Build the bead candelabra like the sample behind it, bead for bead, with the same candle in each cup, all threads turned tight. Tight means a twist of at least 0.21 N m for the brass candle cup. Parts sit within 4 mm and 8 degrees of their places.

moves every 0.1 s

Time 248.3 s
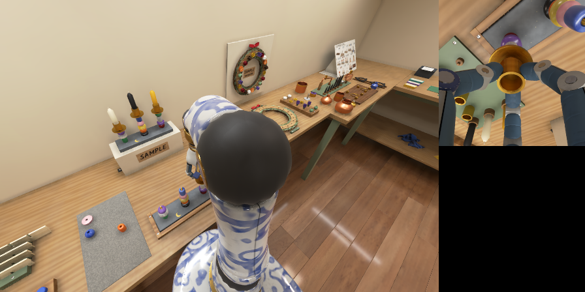C544 R479634348499600501413499550021t500481645i515509646m484511646e502534278

R502501499499552500500
R502500499499552500500
R501500499500553500500
R501501499500553500500i464482471m534478471e496500499
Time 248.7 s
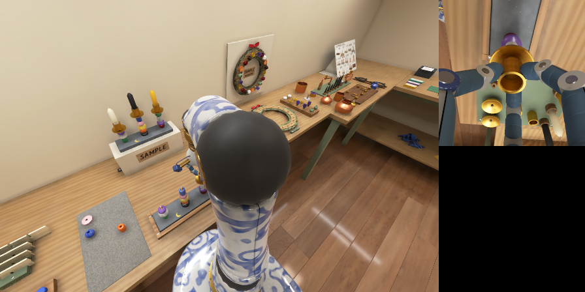C544 R479634348500600501483499599021t500482645i515510646m485511646e502534278

R501501499499552500500
R501500499499552500500
R502500499500553500500
R501501499500553500500e495500498
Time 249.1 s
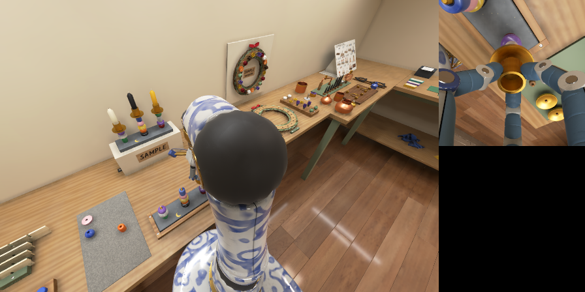C544 R479635348501600501558499582021t500481645i515510646m484511646e501534278

R501501499500552500500
R501500499499553501500
R501500498500553501500
R501501498500552500500e491501497
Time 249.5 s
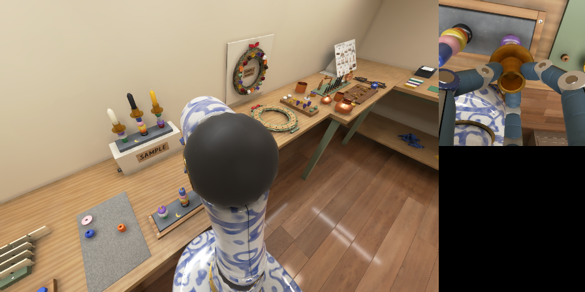C544 R479635348501600501599499517021t500481645i515510646m485511645e499535278

R501501498499552500500e487502497
R501501499499552501500
R500500499500552500500i463482470m534479472
R500500498500552500500
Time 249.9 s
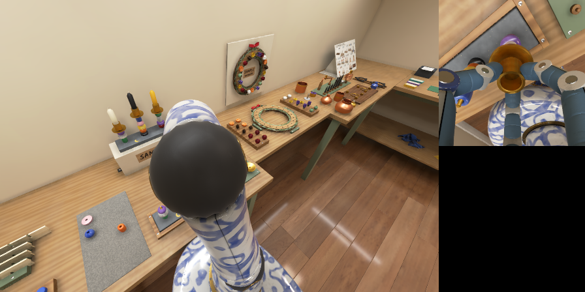C544 R479634348501600500587499451021t500481645i515510646m484510645e491536276

R500501498500552500500
R500501498500549500500t500521489i470485480m528484481
R500501499499531500500t500508497i489495495m511494495
Rt500499500i500500501m500500501
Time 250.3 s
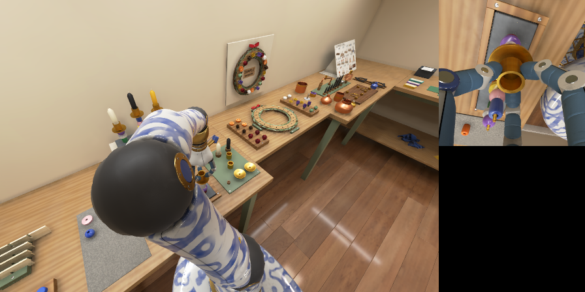C544 R479635348501600499540499408022t500480645i515509646m484511646e477540273

R500501499500502501500i501501500m499500500
Rt500499500m499501500
Rt500499499i501501499m498501499
Rt500495500i505504500m495503500
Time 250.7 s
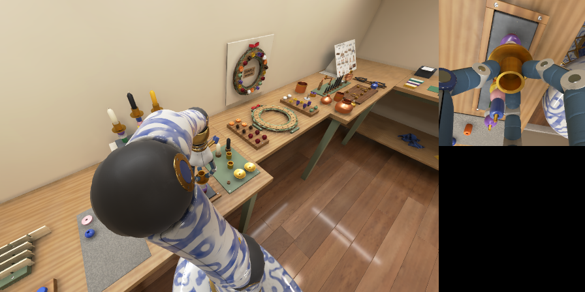C544 R479635348500600499538500407027t500477645i518511646m482512646e477540273

Rt500493500i507505500m494503500
Rt500494501i506503500m495502501
Rt500498501
R500500500500496500500t500501501i501500500
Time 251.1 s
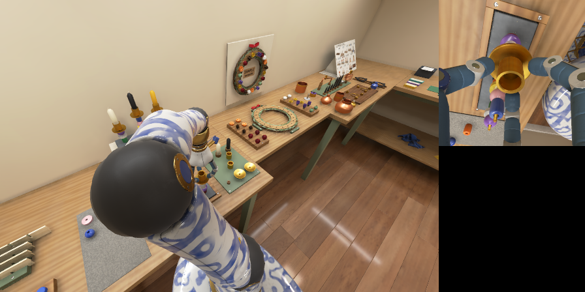C544 R479635347500600499539499408040t500471646i524514646m477514647e477540273

R500500500500477499500
R500499500500456499500
R501499500500446500500
R501500500500444500500
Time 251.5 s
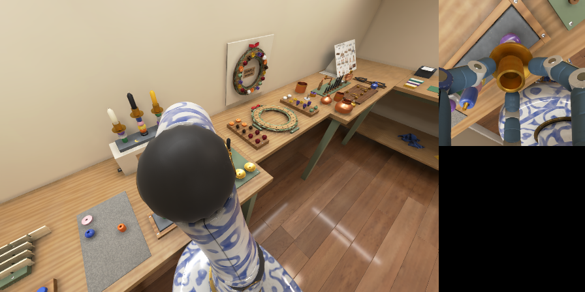C544 R479635347501600499586499450039t500472647i524514646m476514647e488536275

R500500500500444500500
R499500500500444500500
R500500500500444500500
R500500500500445500500
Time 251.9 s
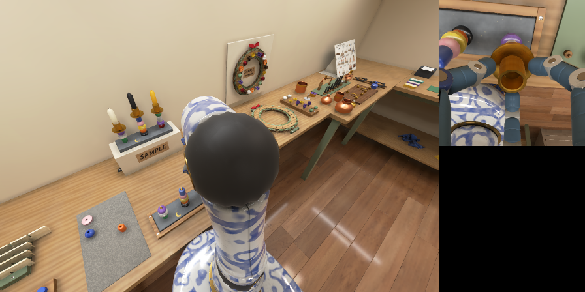C544 R479635347501600500595499531039t500473647i524514646m476514647e499535278

R500500500500445500500
R500500500500444500500
R500499500500444500500
R500499500500444499500
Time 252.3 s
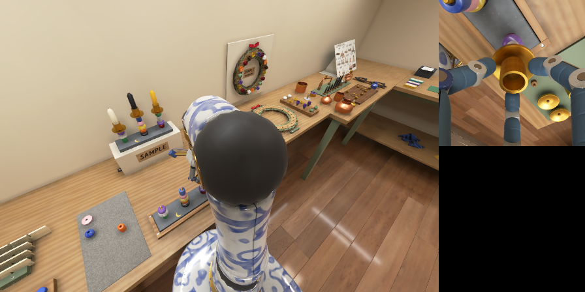C544 R479635347500600500541500591039t500473647i524514646m476514647e501534278

R500500500500444499500
R500500500500444500500
R500500500500444500500
R500499500500444500500
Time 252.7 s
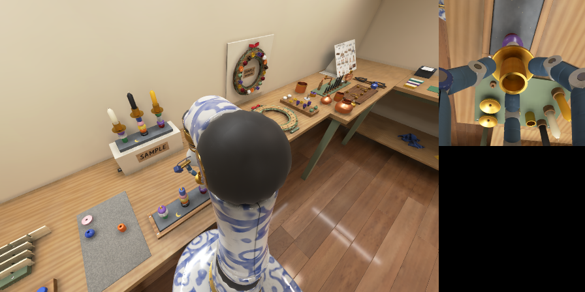C544 R479635347500600501470499595039t500473647i524514646m476514647e502534278

R500499500500444500500
R500500500500444500500
R500500500500444499500
R500500500500444499500
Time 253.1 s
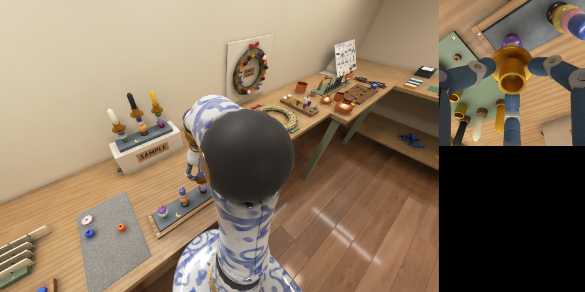C544 R479635347499600500405499531039t500473647i524514646m476514647e503534279

R500500500500445500500
R500500500500445500500
R500499500500444500500
R500499500500443500500
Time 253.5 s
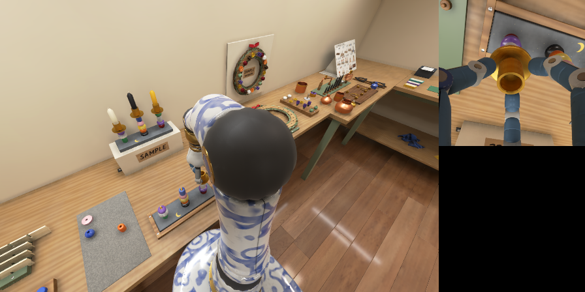C544 R479634347499600499413499450039t500473647i524514646m476514647e503534280

R501500500501444500500
R500500500501444500500
R500500500500445499500
R500500500500448499500
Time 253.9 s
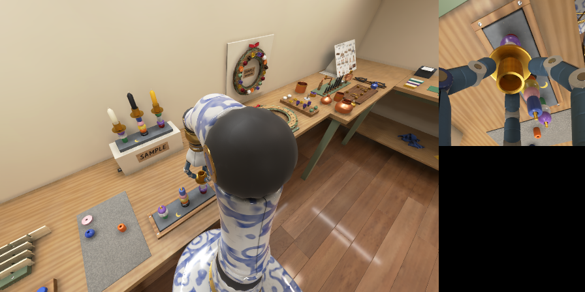C544 R479635347500600499478499402039t500473647i524514646m476514647e504534280

R500500500500468500500
R500499500500488500500
hold
hold
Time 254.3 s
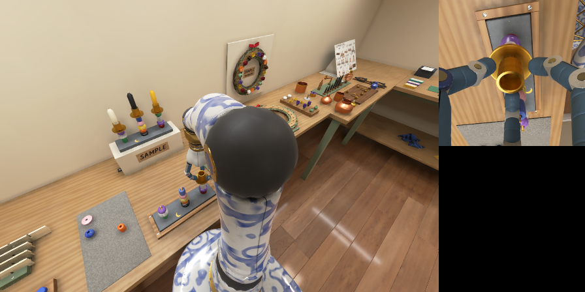C544 R479634348500600499498499400039t500473647i524514646m476514647e504534280

R499501499
R499502500t500503500i498499500m502498500
Rt500505500i496498500m504497500
Rt500505500i496498500m504497500
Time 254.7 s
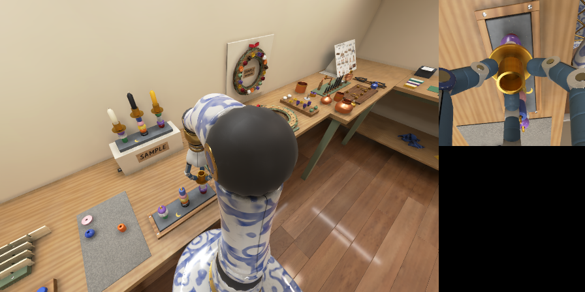C544 R479635347500600499498499400033t500476647i522513646m479512647e504534281

Rt500505500i496498500m505497500
Rt500505500i496497500m505497500
Rt500500499i496497500m505497500
R500500499t500499500i496497500m505497500
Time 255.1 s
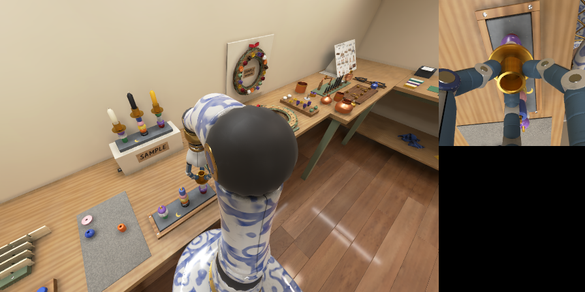C544 R479635348500600499498499400026t500478647i518510647m483510647e504534281

Rt500503499i499499500m502499499
Rt500515494i486492492m516491491
Rt500527486i473485481m529484479
R500500500500504500500t500533480i465480471m536479469
R500500500500523500500t500529483i468482475m533481473
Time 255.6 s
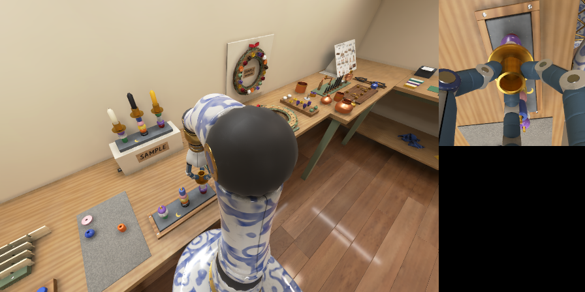C544 R479635347500600499495499400021t500480646i516509645m485509646e504534281

R500499499500544500500t500529483i468481475m533480473
R500499499500554500500t500530482i466481473m534479471
R500499499500557500500
R500499499500556500500
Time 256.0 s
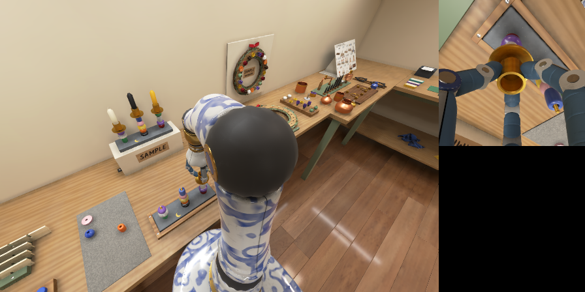C544 R479635348500600500430500429021t500481646i516509645m485509646e504534280

R500500499500556501500
R500500499500556501500
R500499499500556500500
R500500498499556500500
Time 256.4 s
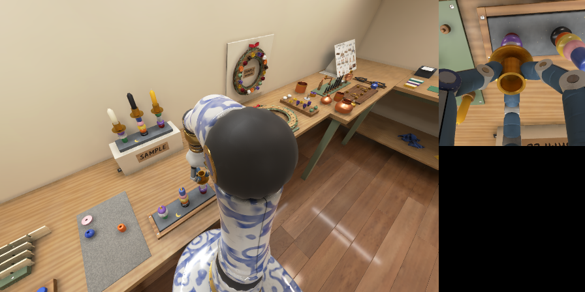C544 R479635348499600501400499494021t500481646i516509645m485509646e504534280

R500500498500556501500
R500500498500556501500
R500500498500556500500
R499500499499556500500
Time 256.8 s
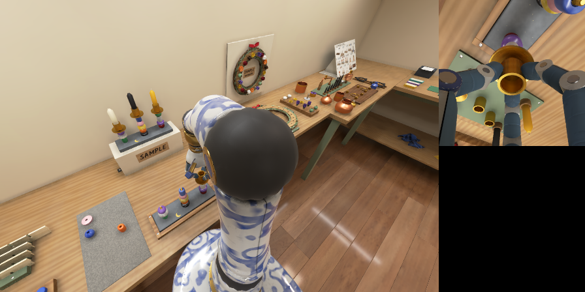C544 R479635348500600501437499577021t500481646i516510645m484510646e504534279

R499500499500556501500
R499500498500556501500
R499500498500556500500
R499500499500556500500i467479472m535478470
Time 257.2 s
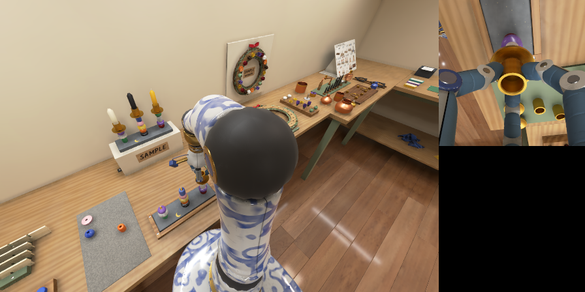C544 R479635348501600501514499599021t500482646i516510645m485510646e504534280

R499500499500557501500
R499500499500556501500
R499500499500556500500
R499500499500556500500
